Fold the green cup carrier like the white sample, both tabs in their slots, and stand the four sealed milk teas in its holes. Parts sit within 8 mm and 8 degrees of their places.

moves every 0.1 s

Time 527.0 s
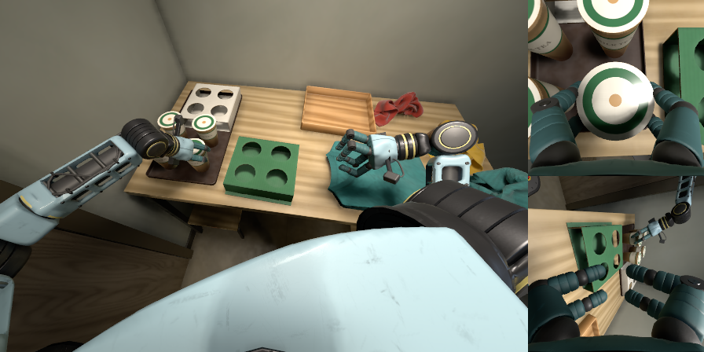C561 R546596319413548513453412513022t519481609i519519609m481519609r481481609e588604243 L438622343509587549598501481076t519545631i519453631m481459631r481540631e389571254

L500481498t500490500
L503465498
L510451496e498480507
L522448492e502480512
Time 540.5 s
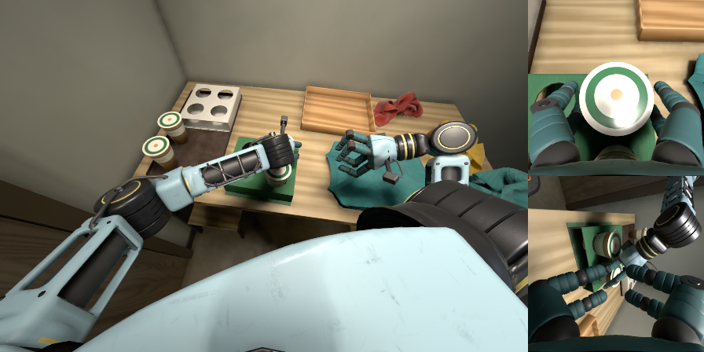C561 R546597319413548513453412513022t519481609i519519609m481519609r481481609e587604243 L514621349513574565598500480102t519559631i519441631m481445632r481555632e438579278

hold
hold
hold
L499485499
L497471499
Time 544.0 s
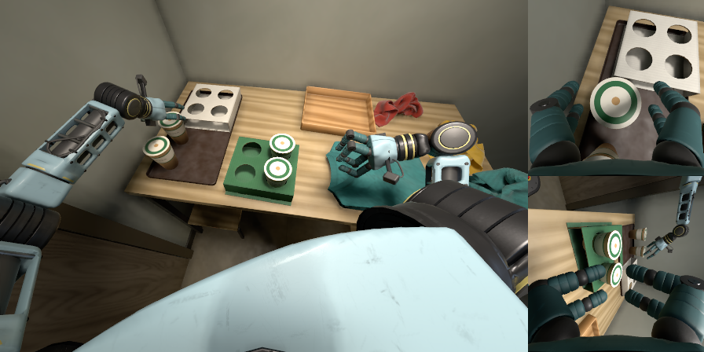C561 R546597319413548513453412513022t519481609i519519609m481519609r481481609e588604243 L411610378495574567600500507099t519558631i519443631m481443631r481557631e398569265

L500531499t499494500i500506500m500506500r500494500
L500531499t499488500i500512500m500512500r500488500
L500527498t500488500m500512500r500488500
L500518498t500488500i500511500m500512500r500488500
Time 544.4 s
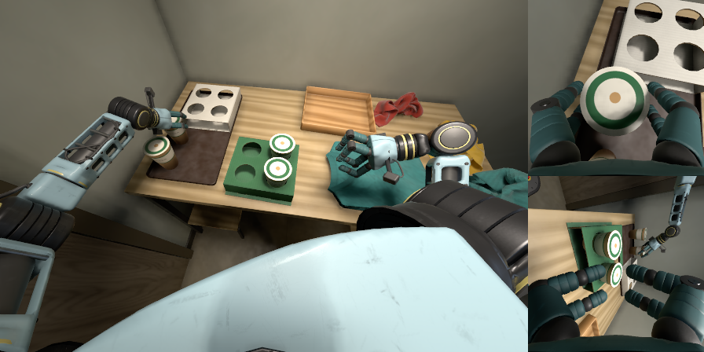C561 R546597318413548513453413513022t519481609i519519609m481519609r481481609e588604243 L411620378496575566600500506081t518548631i519451631m481452631r481548631e401573266

Lt500499500i500501500m500501500r500499500
Lt500496501i500507501m500504501r500496501
Lt500492500i500514500m500509500r500491500
Lt500489500i500518500m500513500r500487500
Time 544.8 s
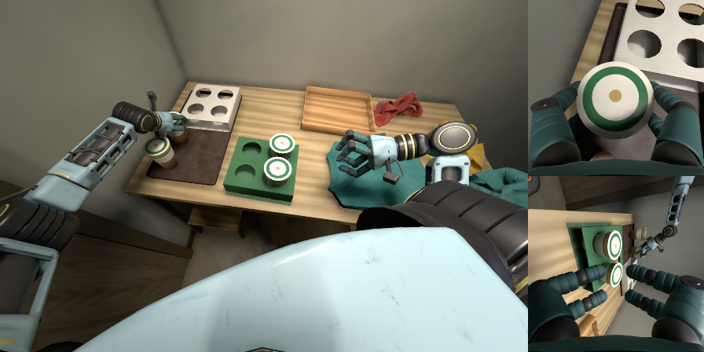C561 R546597319413548513453412513022t519481609i519519609m481519609r481481609e588604243 L411622378496575567600500506079t519547631i519452631m481457632r481542632e401574266

Li500516500
hold
hold
L500487498
L501472498
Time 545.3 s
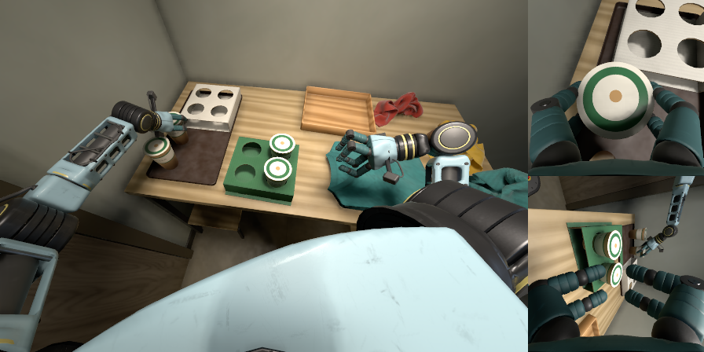C561 R546597319413548513453413513022t519481609i519519609m481519609r481481609e588604243 L411621377496575566600500507077t519546631i519453631m481458632r481541632e401574265

L508454497501502500500e489482500
L518445493501505500500
L534450488501510500500
L548463483500515500500
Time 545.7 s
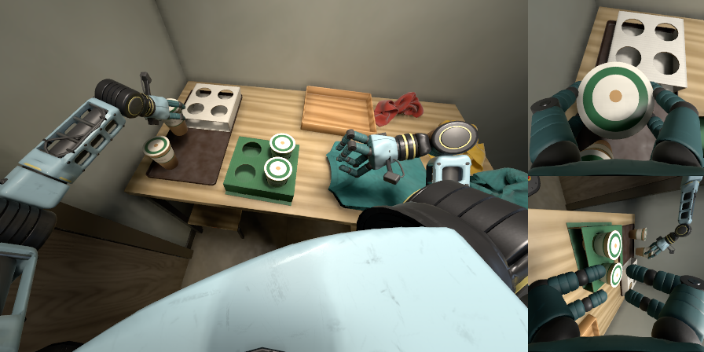C561 R546596318413548513453413513022t519481609i519519609m481519609r481481609e588604243 L418605375500574567600500500077t519546631i519453631m481458632r481541632e397568265

L558479480500518500500
L563489479500520500500
L565495479500520500500e504502503
L566497478500520500500e506502505
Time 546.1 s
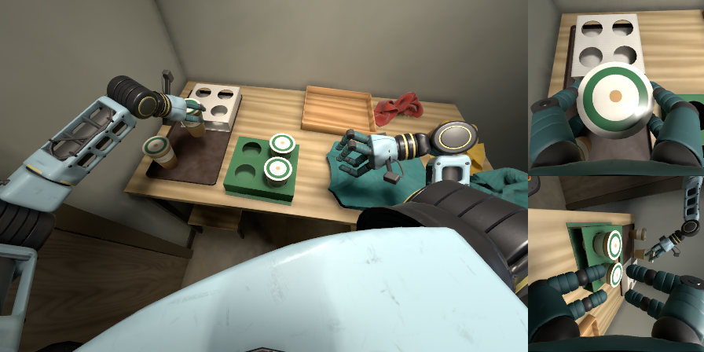C561 R546596318413548513453413513022t519481609i519519609m481519609r481481609e588604243 L436602370512574566598501481077t519546631i519453631m481458632r481541632e397568264

L566498478500520500500e509502507
L566499478500520500500e511503508
L566498478500521499500e514504510
L565499478500520499500e516503512
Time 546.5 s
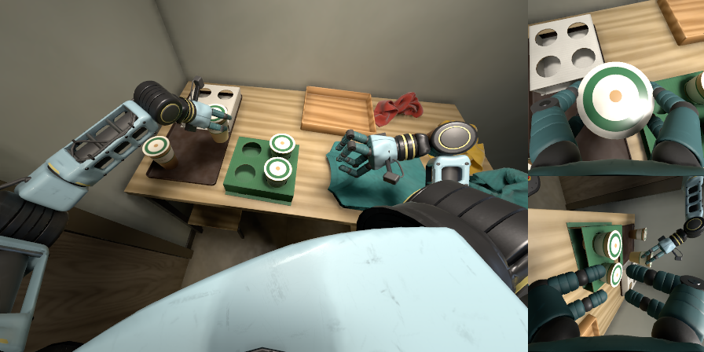C561 R546597318413548513453412513022t519481609i519519609m481519609r481481609e588604243 L461602362529574560590501456077t519546631i519453631m481458632r481541632e400569267

L565499478500520499500e518503513
L562500479500519500500e520502514
L554502482500517500500
L542505485500514500500
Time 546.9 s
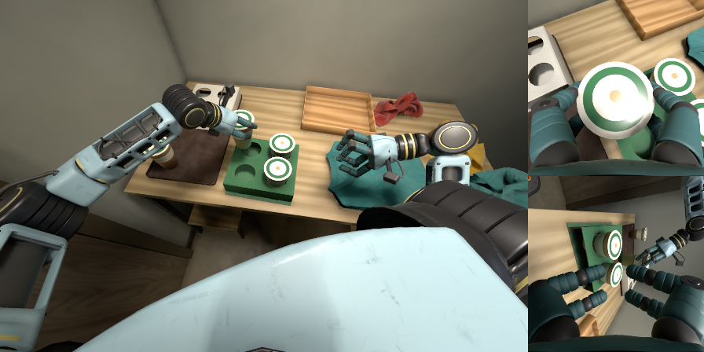C561 R546596318413548513453412513022t519481609i519519609m481519609r481481609e588604243 L482603355540575553579501439077t519546631i519453631m481458632r481541632e406570271

L526505490
L512502494500504499500
L503500497
hold
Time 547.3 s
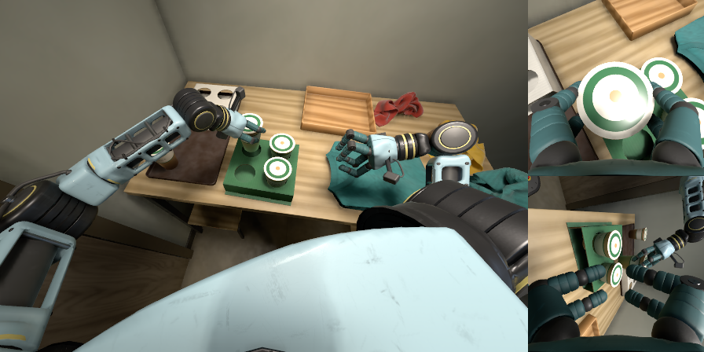C561 R546596318413548513453412513022t519481609i519519609m481519609r481481609e588604243 L487604354544575550575500434077t519546631i519453631m481458632r481541632e409571272

hold
hold
L499506499
L499515499
L499526499
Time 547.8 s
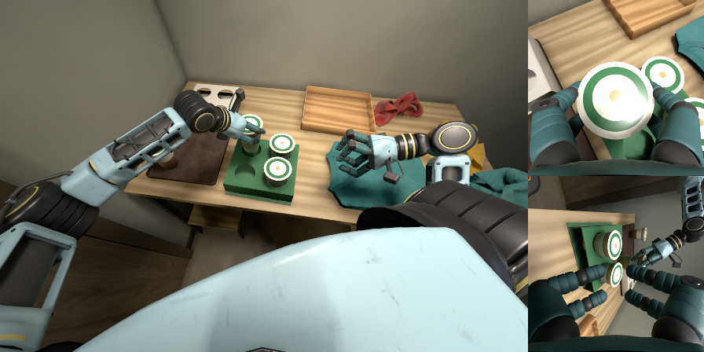C561 R546596318413548513453412513022t519481609i519519609m481519609r481481609e588604243 L486606354544575550575500434077t519546631i519453631m481458632r481541632e409572272

L499531499
L499532499
L499529498
L499524498e503507498
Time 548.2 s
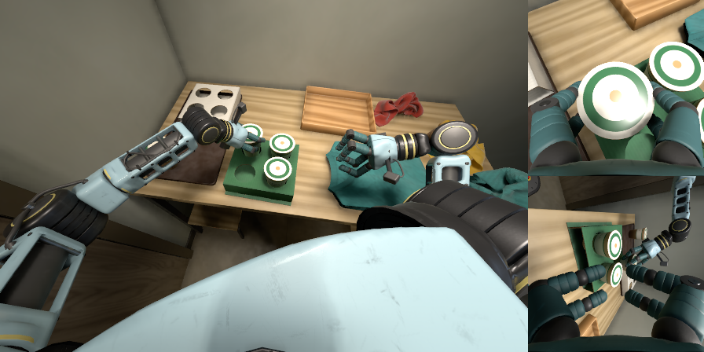C561 R546596318413548513453412513022t519481609i519519609m481519609r481481609e588604243 L486616354544575550575500434077t519546631i519453631m481458632r481541632e410577270

L499518498
L499510498
hold
hold
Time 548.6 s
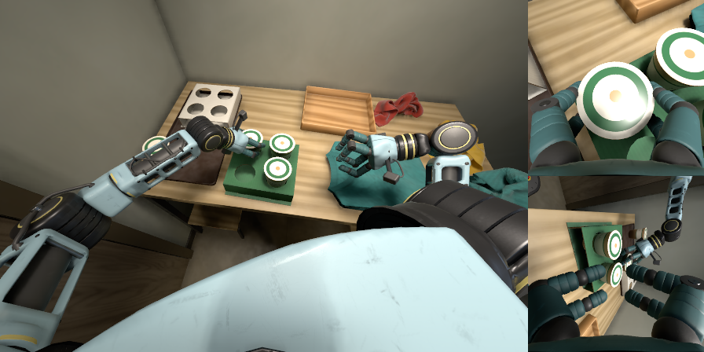C561 R546596318413548513453412513022t519481609i519519609m481519609r481481609e588604243 L486622354544574550575500434077t519546631i519453631m481458632r481541632e411579270

hold
Lt500495501i501508501m500505500r500495500
L500498499t500501500i500499500m500501500r500501500
Lt500502500i500498500m500498500r500502500
L500497499t500504500i500496500m500496500r500504500
L499497499t500509500i500491500m500488500r500514500
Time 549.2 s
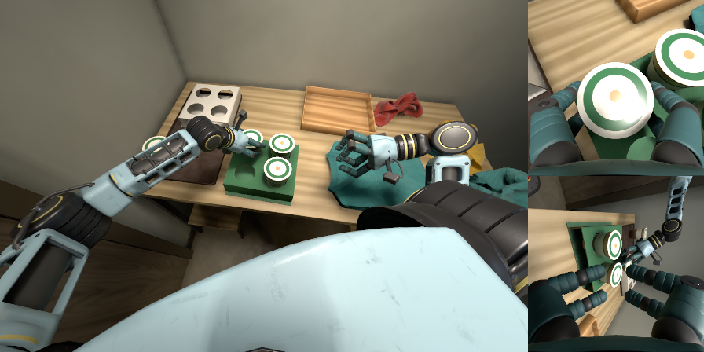C561 R546596319413548513453412513022t519481609i519519609m481519609r481481609e588604243 L487622354544574550575500434085t519550631i519449631m481455632r481544632e411579270

L499497498t500511500i500488500m500486500r500515500
Lt500506500i500494500m500489499r500511499
Li500499500m500495499
hold
Li500502500
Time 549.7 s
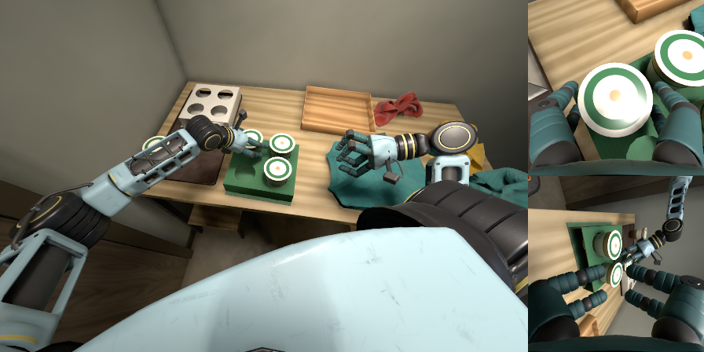C561 R546596319413548513453412513022t519481609i519519609m481519609r481481609e588604243 L486621354544575550575500434099t519558631i519443631m481443631r481557631e411578270

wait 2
L499486499
L497472499
L488457498499500501500
L476453497497500503500
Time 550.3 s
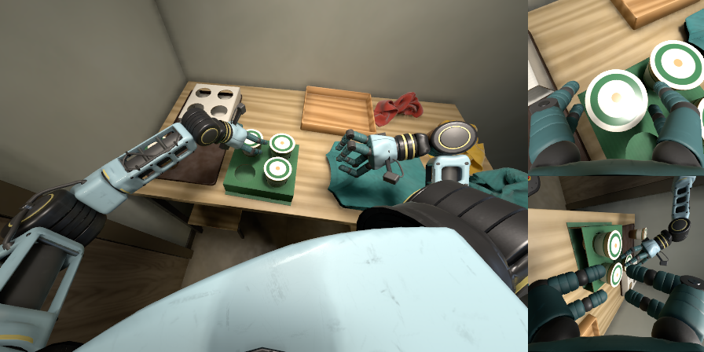C561 R546596319413548513453412513022t519481609i519519609m481519609r481481609e588604243 L485614354543575550576500434099t519558631i519443631m481443631r481557631e409576270

L459461495495500505500
L446474494493500506500e475478492
L437488493492500507500e474482488
L433496493491500507500e475485486
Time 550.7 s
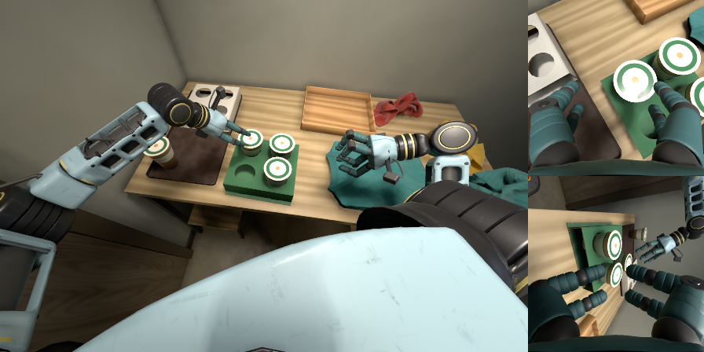C561 R546597319413548513454412513022t519481609i519519609m481519609r481481609e588604243 L472604353539579546576501435099t519558631i519443631m481443631r481557631e401569268

L432500493491500507500e478488486
L432502493491500507500
L432502493491500508500
L432503493491500508500
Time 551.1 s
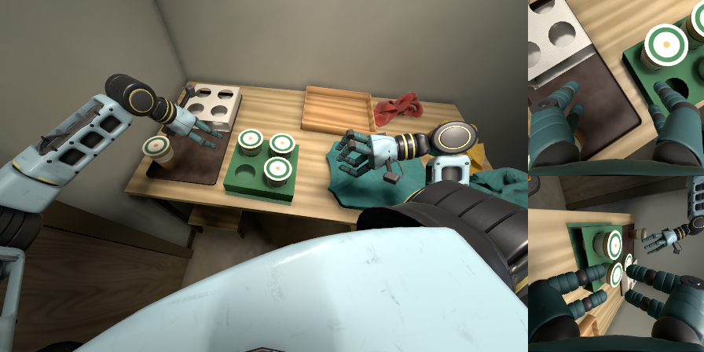C561 R546596319413548513453412513022t519481609i519519609m481519609r481481609e588604243 L450604351533586538575500434099t519558631i519443631m481443631r481557631e394565263

L432503493490500508500
L432503493491500508500
L433502493491500508500
L435502493491500508500e495488497
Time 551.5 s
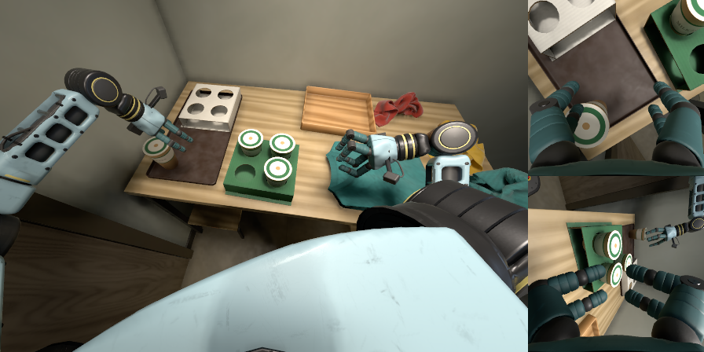C561 R546596319413548513453412513022t519481609i519519609m481519609r481481609e588604243 L424606349524593527575500434099t519558631i519443631m481443631r481557631e391562260

L443502494492500507500e497487499
L455501495494500505500e499490502
L472500496
hold
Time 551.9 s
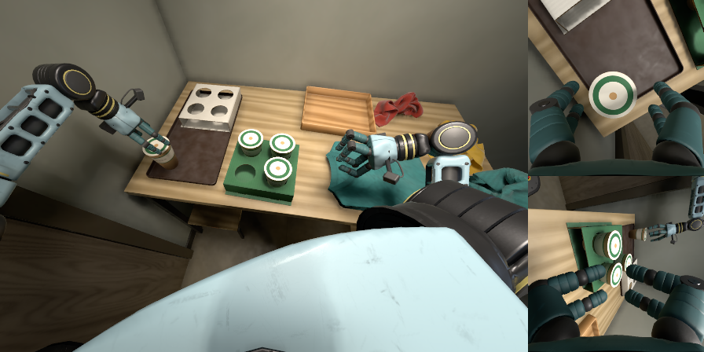C561 R546596319413548513453413513022t519481609i519519609m481519609r481481609e588604243 L409607347519596520575499434099t519558631i519443631m481443631r481557631e390559260

hold
L499500499500500501500
L500500499
hold
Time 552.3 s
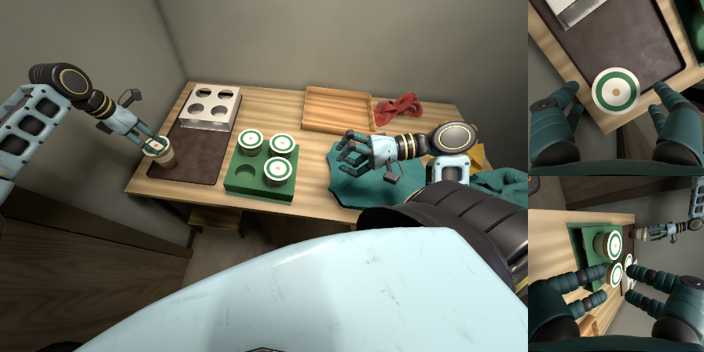C561 R546596319413548513453412513022t519481609i519519609m481519609r481481609e588604243 L407607347518596520575500434099t519558631i519443631m481443631r481557631e390559260

L501504499500499501500
L501512499
L501522499
L501528500
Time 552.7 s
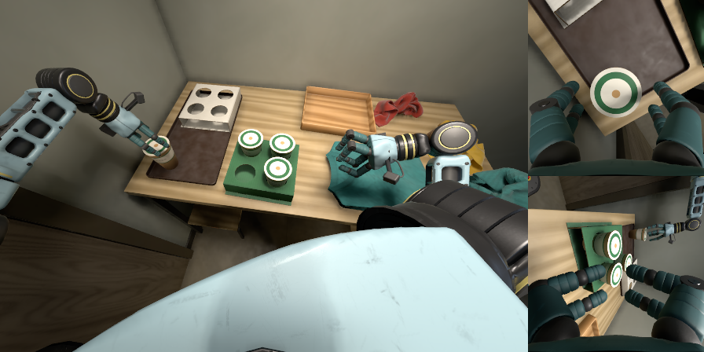C561 R546596319413548513453412513022t519481609i519519609m481519609r481481609e588604243 L407610347517597520576500435099t519558631i519443631m481443631r481557631e390560260

L501531500t500488500i500512500m500512500r500488500
L500529499
L500523498t500488500i500512500m500512500r500488500
L500513498t500489500i500511500m500511500r500489500
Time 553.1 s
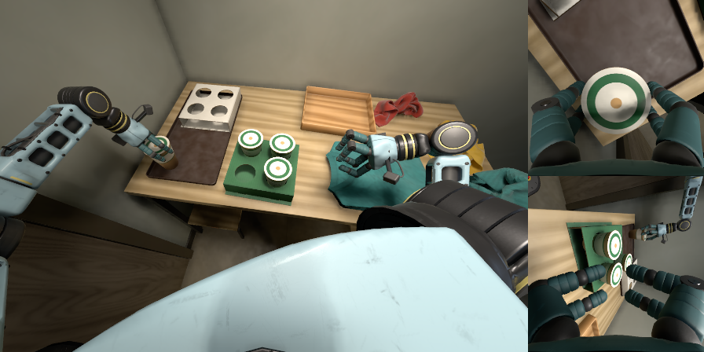C561 R546596319413548513453413513022t519481609i519519609m481519609r481481609e588604243 L407620347517597519576500435077t519546631i519453631m481454631r481546631e391565260

Lt500498500i500504500m500503500r500496500
Lt500495500i500509500m500507500r500493500
Lt500492500i500516500m500512500r500488500
hold
Li500514500
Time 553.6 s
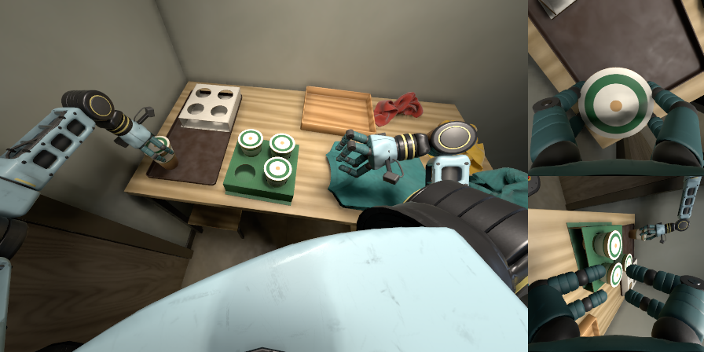C561 R546596319413548513453412513022t519481609i519519609m481519609r481481609e588604243 L407621347516597520576501435072t519544631i519456631m481459631r481542631e391565260

hold
L499499499
L500488499
L501474498
L508456497
L517446494500501500500
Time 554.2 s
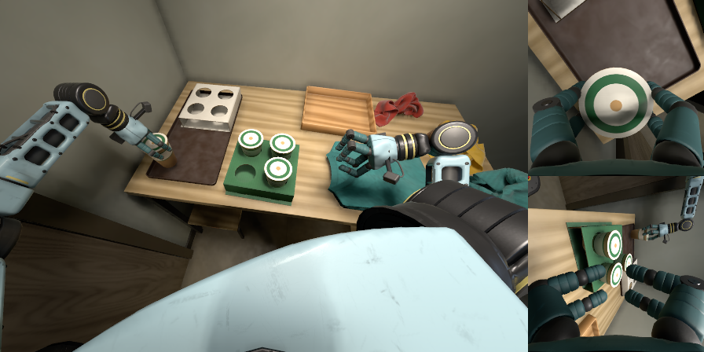C561 R546596318413548513453413513022t519481609i519519609m481519609r481481609e588604243 L408615347517597520576500435072t519544631i519456631m481459632r481542632e391563259

L533450490500503500500e498482504
L547462487500505501500e500486504
L558478485500507500500e503494505
L564489484500507500500e507500508
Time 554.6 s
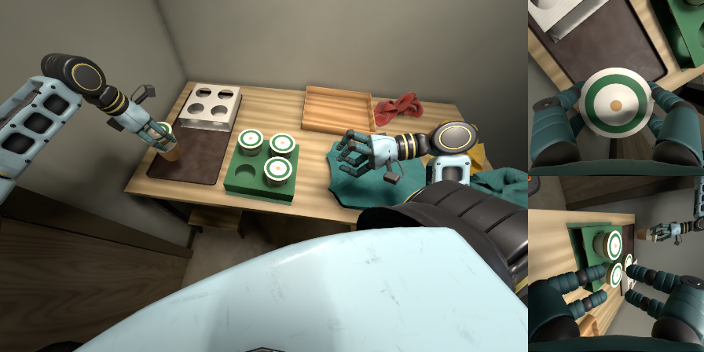C561 R546596318413548513453413513022t519481609i519519609m481519609r481481609e588604243 L421601344516597519573501431072t519544631i519456631m481459632r481542632e390558260

L566496483500507499500e510502511
L567498482499507499500e512502512
L566499482500507499500e515503515
L566498482500507500500e518502517
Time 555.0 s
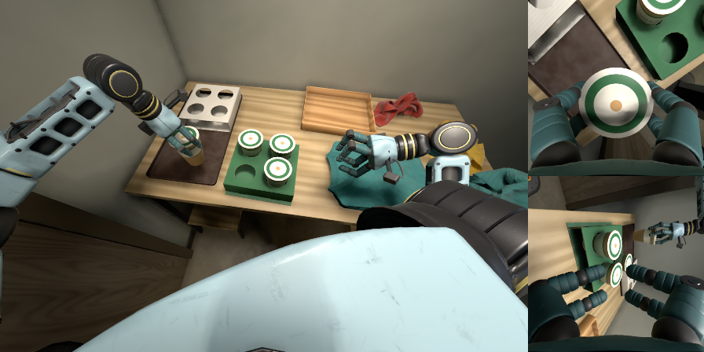C561 R546596318413548513453413513022t519481609i519519609m481519609r481481609e588604243 L440601339518597518568501427071t519544631i519456631m481459632r481542632e393559264

L565499483500507500500e521502519
L566498483500507500500e524502520
L565499483500506499500e527501521
L563499483500506499500
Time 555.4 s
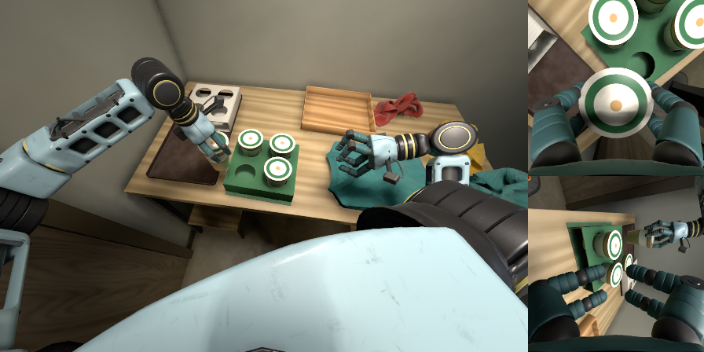C561 R546596318413548513453413513022t519481609i519519609m481519609r481481609e588604243 L465601333519597516561501421071t519544631i519456631m481459632r481542632e401560270

L554503485500505499500
L542506487500505499500
L525505492
L511502495
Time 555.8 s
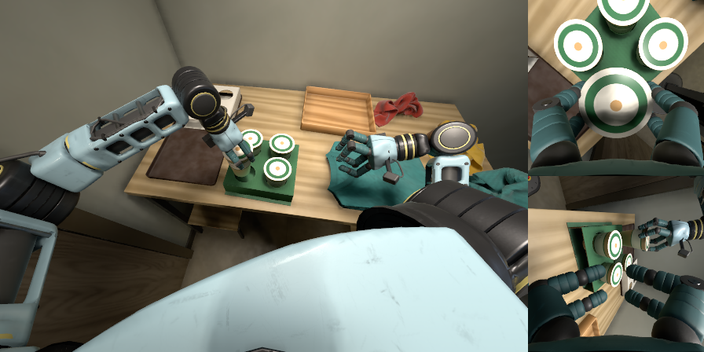C561 R546597318413548513453412513022t519481609i519519609m481519609r481481609e587604243 L481603329520597515557501418071t519544631i519456631m481459632r481542632e409561275

hold
hold
hold
hold
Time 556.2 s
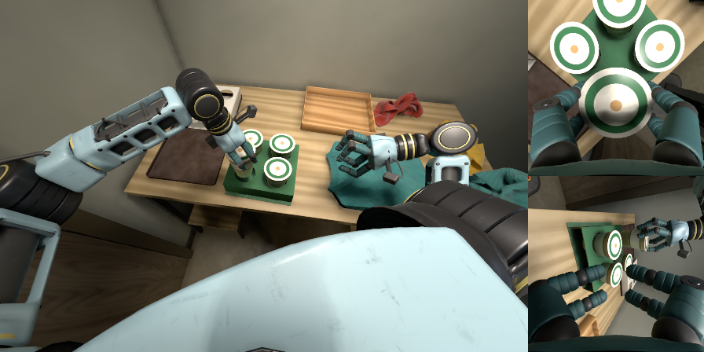C561 R546597318413548513453412513022t519481609i519519609m481519609r481481609e588604243 L482603328521597515556500417071t519544631i519456631m481459632r481542632e409561275

L500506499
L500515499
L500526499
L499531499
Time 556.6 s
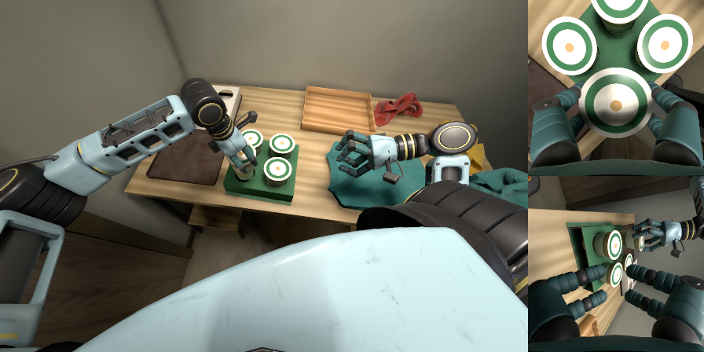C561 R546597318413548513453412513022t519481609i519519609m481519609r481481609e588604243 L482609329521597515556500417071t519544631i519456631m481459632r481542632e409563275

L499532498
L499529498
L499524498
L499517498
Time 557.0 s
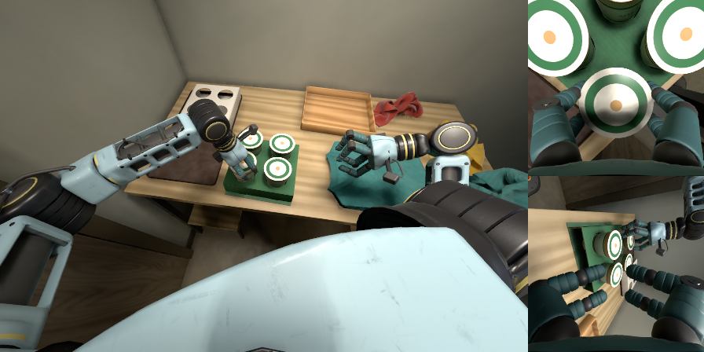C561 R546597318413548513453412513022t519481609i519519609m481519609r481481609e588604243 L482619329521597515556500417071t519544631i519456631m481459632r481542632e410568274

L500509498
hold
hold
L499499499
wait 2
Lt500496500i500507500m500505500r500494500
Lt500499500i500501500m500501500r500501500
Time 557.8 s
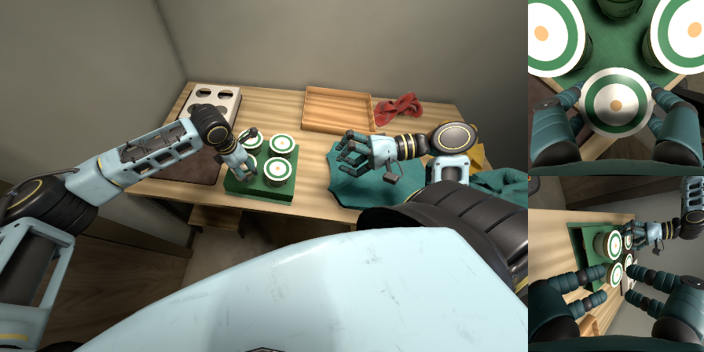C561 R546597319413548513453412513022t519481609i519519609m481519609r481481609e588604243 L482621329521597515556500417073t519544631i519456631m481458632r481542632e410570273

L500498498t500502500i500498500m500498500r500502500
L500497498t500504500i500496500m500496500r500504500
Lt500510500i500490500m500488500r500511500
L499497499t500513500i500486500m500485499r500513500
Lt500509500i500490500m500489499
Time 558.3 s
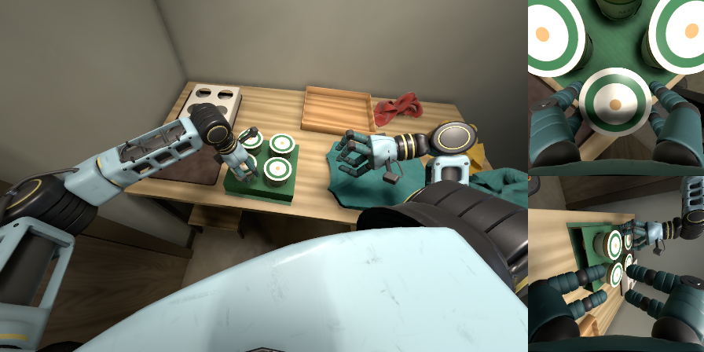C561 R546597319413548513453412513022t519481609i519519609m481519609r481481609e588604243 L482620329521597515556500417091t519554631i519447631m481449632r481551632e410569274

Lt499503500i500496500
hold
hold
L500488499e499491503
L499474499
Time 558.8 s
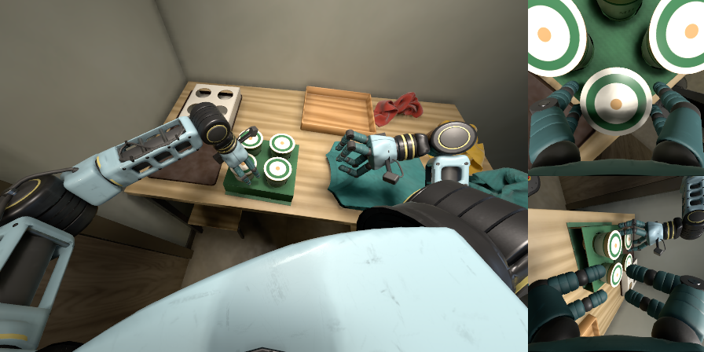C561 R546597319413548513453412513022t519481609i519519609m481519609r481481609e588604243 L482620329521597515556500417099t518557631i519443631m481443631r481557632e410569274

L496456500
L492446502
L482443508
L472447513
